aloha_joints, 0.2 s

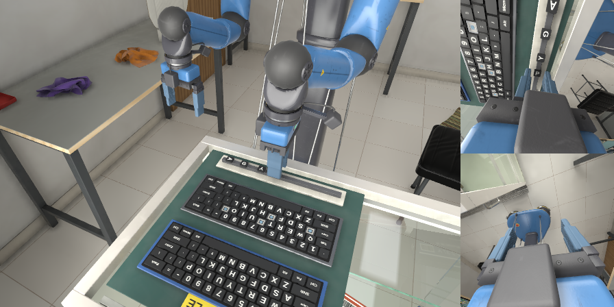R joints -6 3 112 0 -114 6, 438 -176 1017, 1 0 -100, 0 -100 0, 94. L joints -6 20 94 0 -113 -75, 541 169 1040, 0 0 -100, -99 -16 0, 26. Torso joints 837. Base. Camera 978 360 1485, -62 -44 -66, -56 83 -2
[-0.102, 0.344, 1.633, -0.003, -1.979, -1.314, 0.28, -0.113, 0.046, 1.958, -0.002, -1.994, 0.111, 1.00, 0.837, 0.000, 0.000, 0.000]

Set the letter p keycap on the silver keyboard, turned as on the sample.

[-0.100, 0.341, 1.621, -0.003, -1.964, -1.316, 0.28, -0.113, 0.047, 1.956, -0.002, -1.994, 0.111, 1.00, 0.837, 0.000, 0.000, 0.000]
